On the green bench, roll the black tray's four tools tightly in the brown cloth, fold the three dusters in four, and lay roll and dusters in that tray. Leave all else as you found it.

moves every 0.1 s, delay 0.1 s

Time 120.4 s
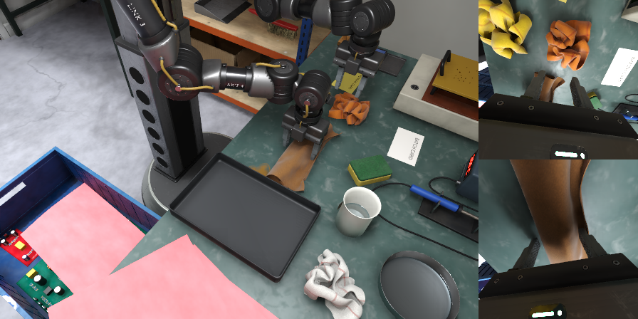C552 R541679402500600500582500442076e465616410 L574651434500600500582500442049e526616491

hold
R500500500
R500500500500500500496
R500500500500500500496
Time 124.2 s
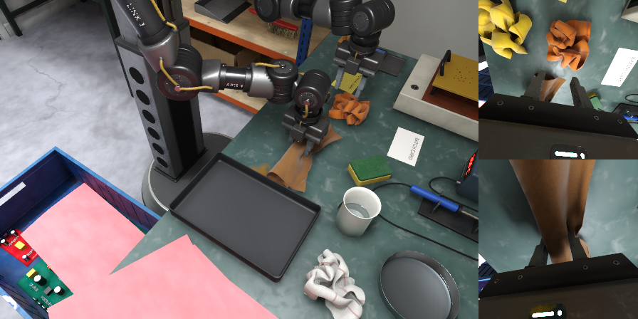C552 R541679402500600500582500442037e465616410 L574651434500600500582500442049e526616491

R500491500500500500496
R501488500
R501487500500500500496
R500487500500500501496
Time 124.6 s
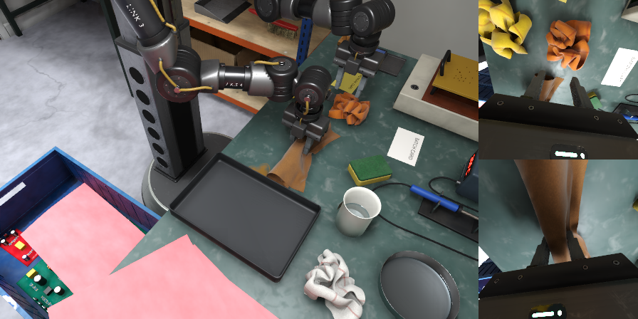C552 R541674402500600500582500442030e464616408 L574651434500600500582500442049e526616491

R500487500500500500496
R499486500500500500496
R499487500500500500496
R500488500500500500496
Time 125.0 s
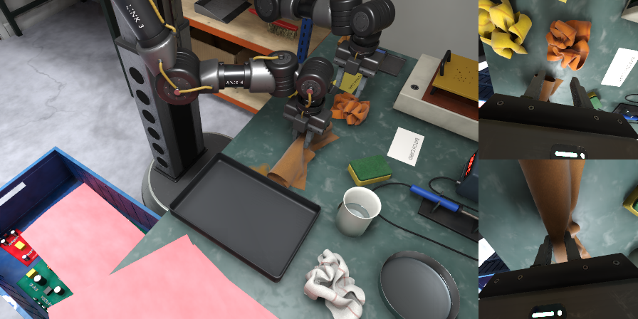C552 R541669402500600499582500442022e464616406 L574651434500600500582500442049e526616491

R500491500500500500496
R501492500500500500496
R500496500501500501496
R500499500500500500496
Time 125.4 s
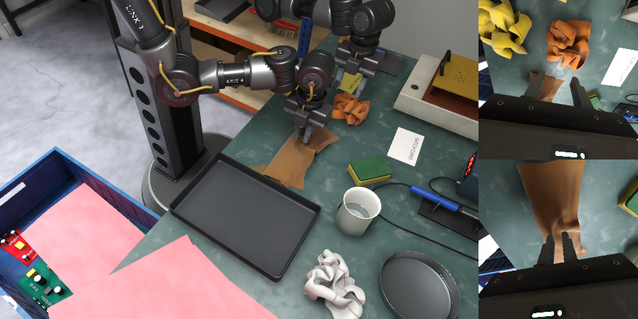C552 R541665402500600500582500443014e465616405 L574651434500600500582500442049e526616491

R500500500500500500496
R500500500500500500497
R500500500500500500497
hold
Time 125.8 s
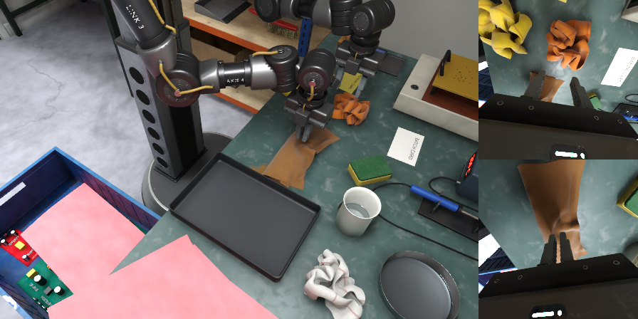C552 R541665402500600500582500443005e465616405 L574651434500600500582500442049e526616491

R500500499500500500504 L500500500500500500494
R499498492 L497505494
R498495483500500500511 L495512486501500499493
R497495478 L493516481501500499493
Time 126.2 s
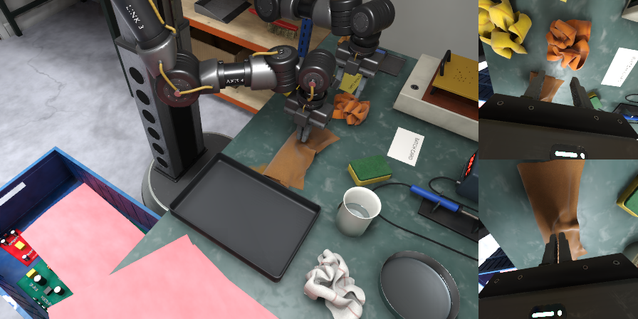C552 R540664400500600500582500443013e464616403 L573653432500600501582501442042e526616490

R497497478500500500508 L494516482501500499493
R497498479 L494516484501500499493
R498499480 L495515486501500499493
R499501480 L496514487
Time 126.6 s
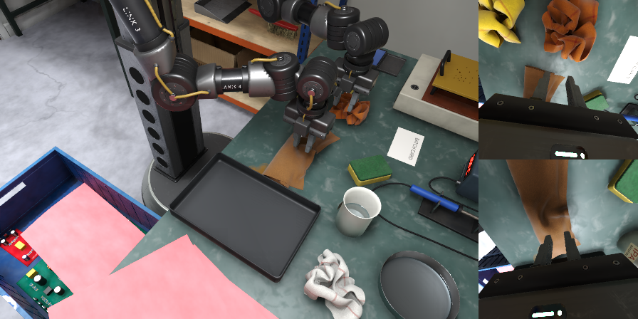C552 R539663391500600500582500442024e464616401 L571660424502600503582500442028e529614487

R499503480 L496514487500500499500
R498506481 L496514488
R498509482 L496514489500500500497
R499512482 L496513490500500500500
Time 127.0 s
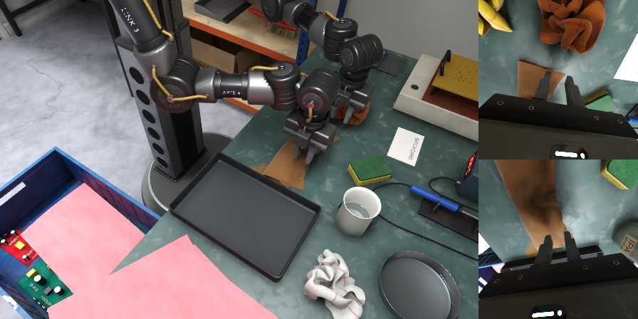C552 R539664383500600500582500443024e464616400 L569666420503600504582500442028e530613485

R499514482 L496513491
R499516483 L497513492
R500518484 L498512493500500499500
R500513489 L499508495
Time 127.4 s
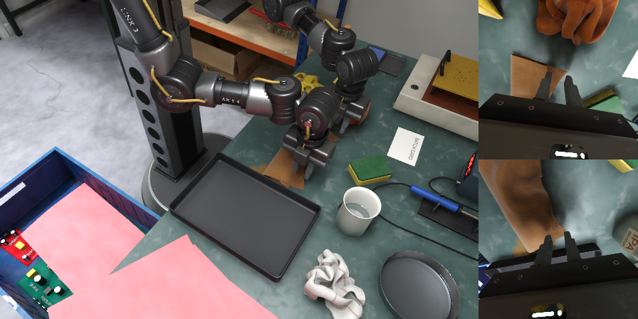C552 R538671375500600500582500443024e466615400 L568672415503600504582500442025e531612482

hold
L500501500
hold
R500500500
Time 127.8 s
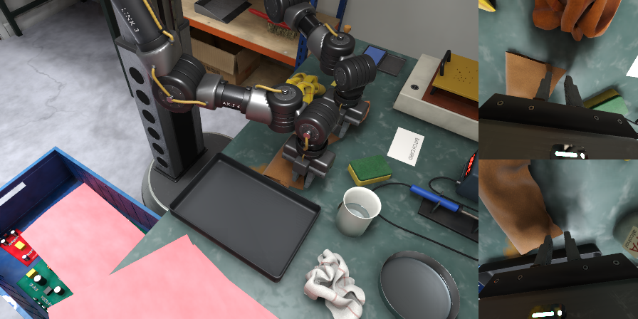C552 R538674373500600500582500442024e466615400 L568674415503600504582500442025e532612482

hold
hold
hold
R500503500 L500503500
R500507500 L501506499
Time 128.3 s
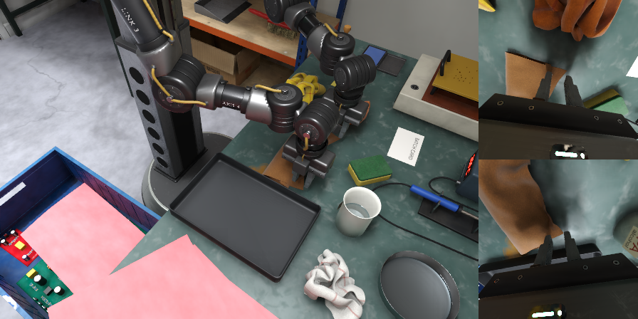C552 R538674373500600500582500442024e466615400 L568674415503600504582500442025e532612482

R499509500 L502509499
R499510500 L502511499
R499510500 L501510499
R499509500 L501507499
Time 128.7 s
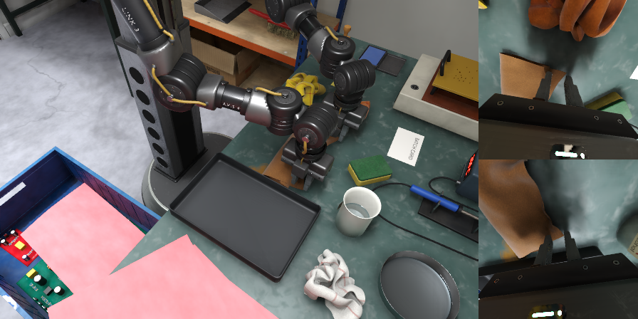C552 R538678373500600500582500443024e466615401 L568678414503600504582500442025e533611481

L501504500
L500502500500500500497
hold
hold
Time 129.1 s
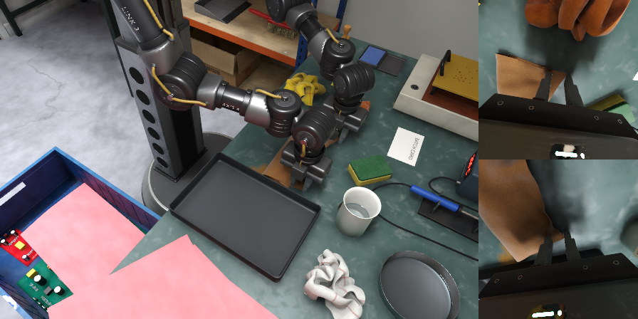C552 R538679373500600500582500443024e466615401 L568679414503600504582500442026e533610480

hold
hold
R499501501500500500495 L500502501500500500496
R498501501 L499502501500500500493
R498501502500500500493 L498502502500500500495
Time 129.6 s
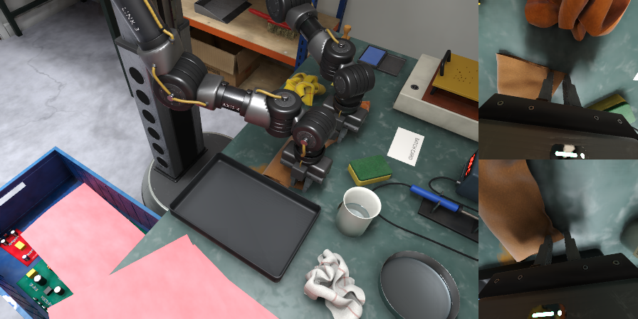C552 R538679373500600500582500443023e466615401 L568679414503600504582500442019e533610480

R498501501500500500493 L498502502500500500494
R498501501 L498502502
R498501501500500500496 L498502502500500500497
R497501502 L497502502
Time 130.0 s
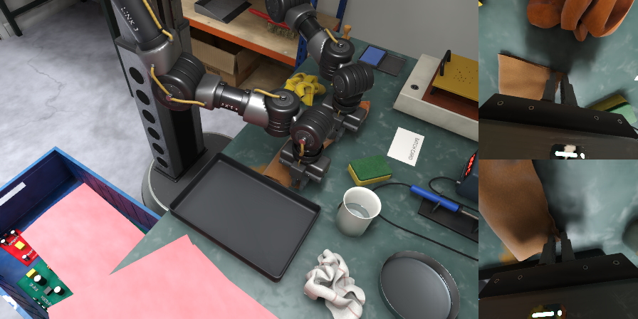C552 R537679373500600500582500443011e465616401 L568679414503600504582500442011e532611481

R497501501500500500497 L497502502500500500497
R498501501 L497502503
R498501501 L498502502
L498502502
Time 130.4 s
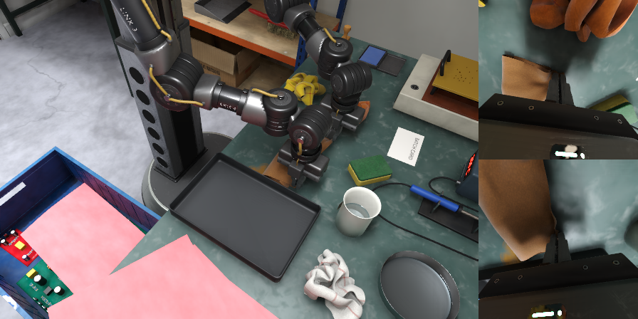C552 R536679374500600499582499443003e464616402 L567679415503600504582499442002e532612482

L498502502501500500497
R499501501500500500504
hold
L498502502500500501504
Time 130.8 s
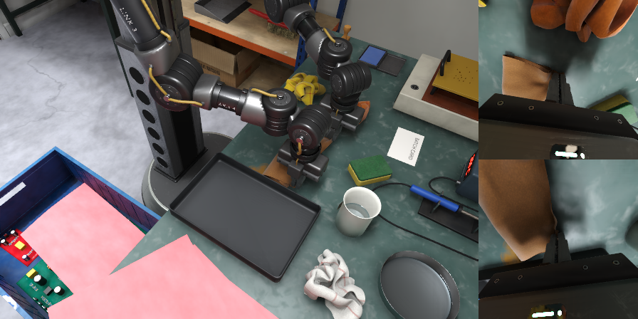C552 R536679374501600499582499443002e464616402 L567679415504600504582499442002e532612482

hold
hold
hold
hold
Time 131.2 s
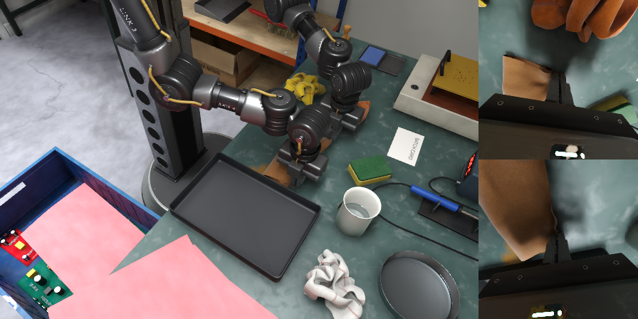C552 R536679374501600499582499443003e464616402 L567679415503600504582500442002e531612482

L499502501
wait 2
R499495501 L498496502
R499489501 L497490503
R500486501 L497486502
R499486502 L496486502
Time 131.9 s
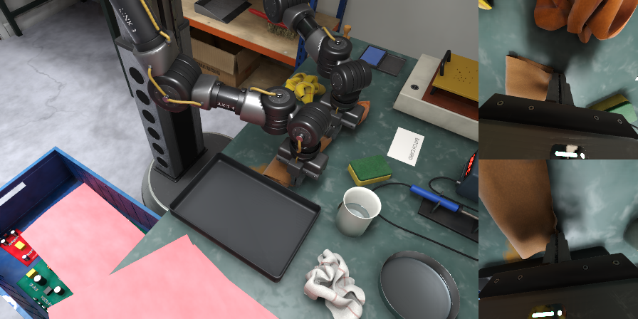C552 R535676374500600499582499443003e463617401 L566676416503600504582500442002e530612483

R497486502 L496487503
R496487503 L495487504
R494487505 L493487504
R492487506 L492487505
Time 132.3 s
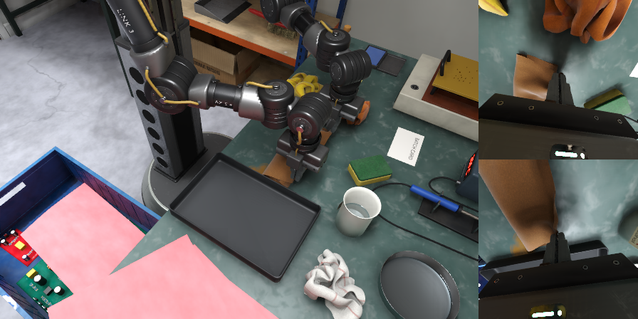C552 R534671375501600499582499443003e460617400 L564671417503600504582500442002e528614485

R491488506 L491487506
R490488506 L490488507
R489488507 L490488507500500499500
R489487508500500499500 L489487507500500498500
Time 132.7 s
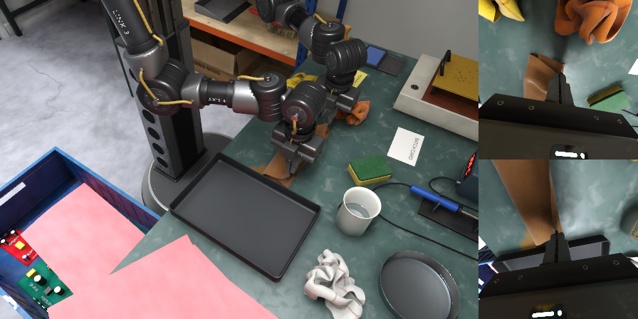C552 R531666378501600499582499443003e457618399 L561666419503600504582500442002e526615487

R488487508499500498500e485502493 L488488508499500498500
R487488509499500498500 L487488509499500498500
R486491510499500498500 L486491510499500498500
R487494509499500498500 L487494509499500498500
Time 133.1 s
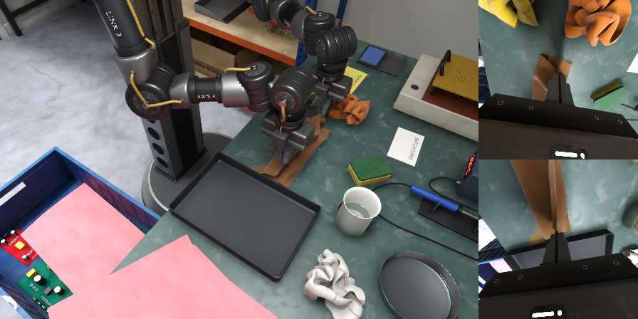C552 R525660382503600498582496443003e448619397 L555660423507600502582496442002e522617494

R487497509499500499500 L487497510499500499500
R487499509499500499500 L487499509499500499500
R486501509499500498500 L486501509499500498500
R486502509499500498500 L487502509498500498500
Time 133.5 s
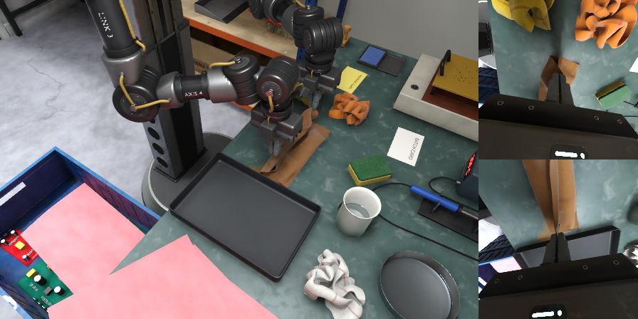C552 R519659386506600496582493443002e440620396 L549659427509600500581493442002e520619501

R487502510498500498500 L487502509
R488503509 L488503509499500499500
R492502505500500499500 L492502505
L497501502
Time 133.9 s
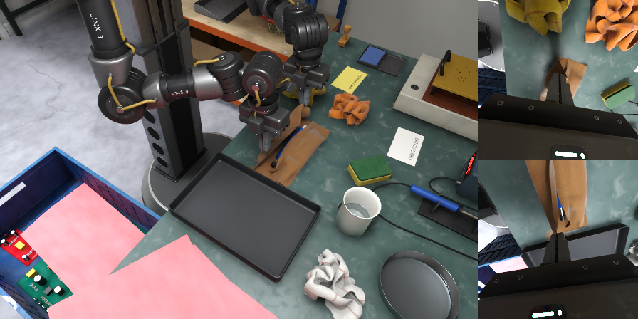C552 R514659390508599494581490443002e435620395 L544659431511599499581490443002e519620505

hold
hold
hold
hold
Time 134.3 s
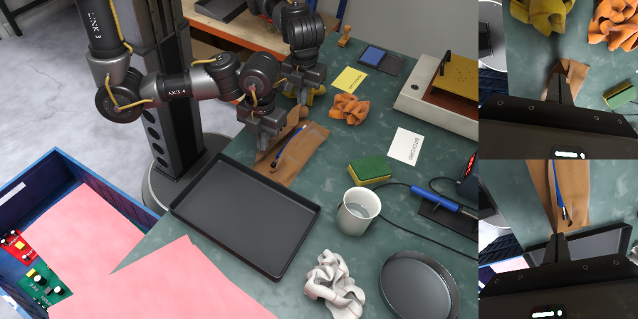C552 R513660390508599494581490443002e434620396 L544660432511599498581490443002e519620506

hold
R492505504499500499500 L494505507498500499500
R484510507498500498500 L488510515497501499500
R480513509 L485513518497501499500
R482513509499500498500 L486513516497500499500
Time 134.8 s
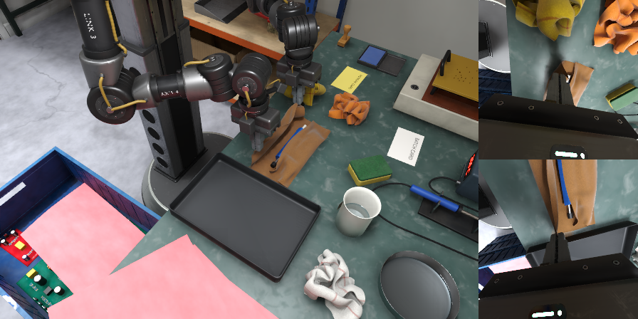C552 R508663392510599492581487443002e427620396 L540663436512599495581487442002e517621514

R484514508498500497500 L488514514497500498500
R485515507498500496500 L489515512497500497500
R487515506498500496500 L490515511497500497500
R488515507498500496500 L491514509497500497500
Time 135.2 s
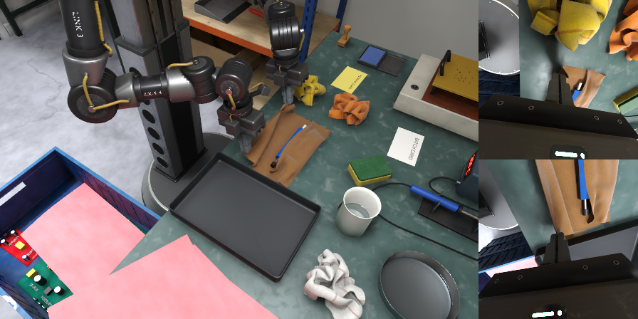C552 R502669395514598490581483443002e419619395 L535669441516598491580482443002e520620522

R490514506498500497500 L491514508498500498500
R492513505499500498500 L493514506499500498500
R494512503499500499500 L494512504499500499500
R494511504499500499500 L495511504499500499500
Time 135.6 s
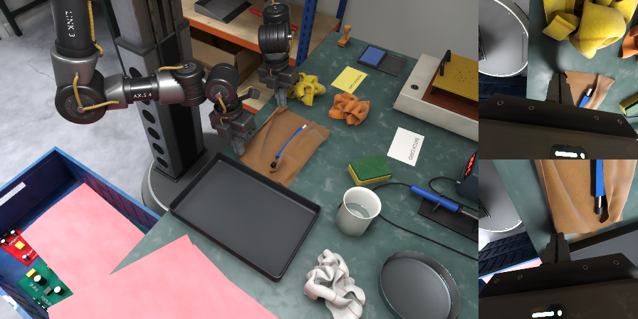C552 R499675398518598488580478444002e414617393 L532675444520597489579478444002e528619528

R495508503499500499500 L495509503499500499500
R496506502499500499510 L497506503499500499510
R497503501499500499505 L497502502500500499506
R497501501500500500508 L497500502500500500508
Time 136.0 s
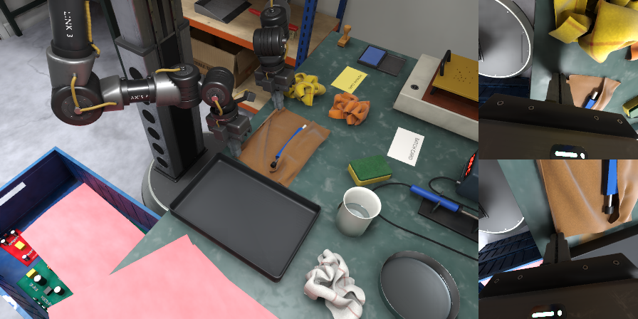C552 R497678399520597486579476444012e412616390 L530678446521597488579476444006e534617529

R498500502500500500500 L498500502
R497500503500500500506 L497500502500500500509
R496499503 L496500503
R495500503500500500505 L496500503500500500505
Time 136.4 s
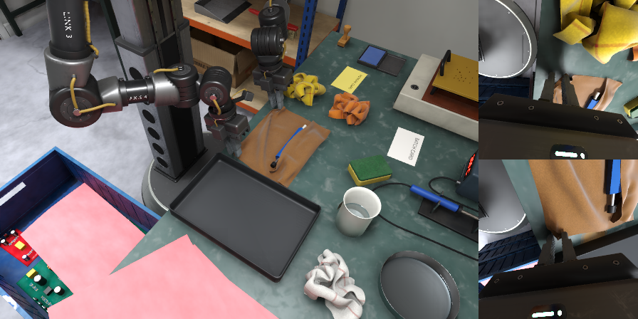C552 R495678400520597486579476444015e411616388 L529678447521597487579475444015e535617529

R495499503 L495499503
R496498504 L495498502
R497496503502500502500 L496496501502501502500
R498493502504500505504 L497493501503501505504
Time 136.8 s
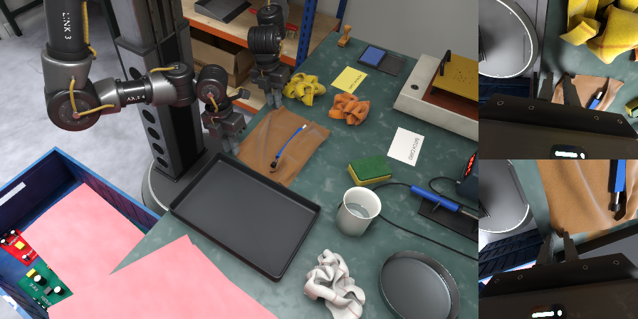C552 R494677401520597486579476444020e411615385 L527677448521597488579476444020e535617530

R498490502504500506500 L497489502504500506500
R499487501503500506500 L499487502504500505500
R504485497503500506500 L504486497504500505500
R510485492504500505504 L510485492504500505504
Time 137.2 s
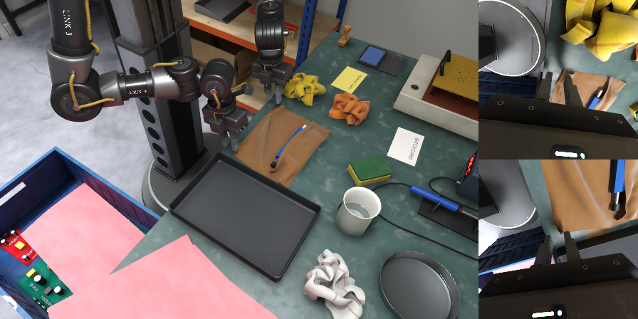C552 R493672401510599492581487443024e412617395 L527672448511599494581487442024e517620529

R518484488504500505500 L517484486504499505500
R523484486503500505500 L522484482504499505500
R527487483503500506500 L525487480504500505500
R527491482503500505504 L525491480503500504504
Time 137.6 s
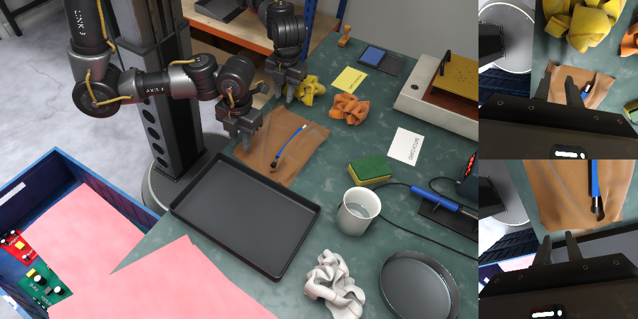C552 R502665395503600498582497443028e425620400 L535665441503600500582497442028e509621514

R525495484502500503500 L523495481502500502500
R523499486 L521498483
R522501487 L520500485
R521502487 L520502485
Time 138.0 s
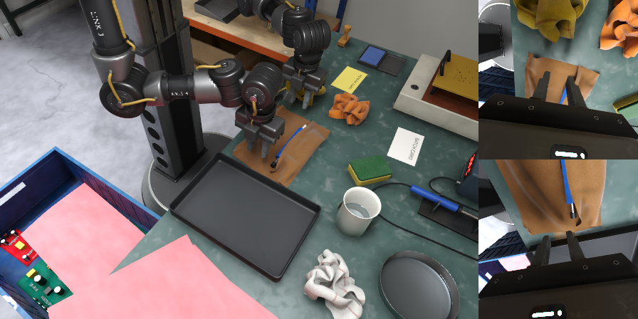C552 R513664389500600500582500443032e438621401 L544664433501600502581500442032e513620503

R521505486 L520505485
R520507487500500500503 L518507485500500500503
R512504493 L511504491
L504501497
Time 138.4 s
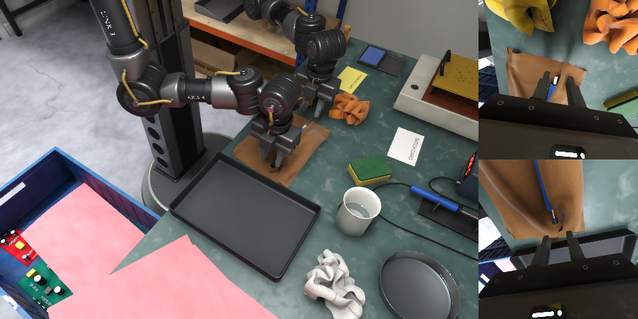C552 R520667384499600501582501443034e446620401 L552667428501600502582501442034e518619497

R499499500
hold
hold
hold
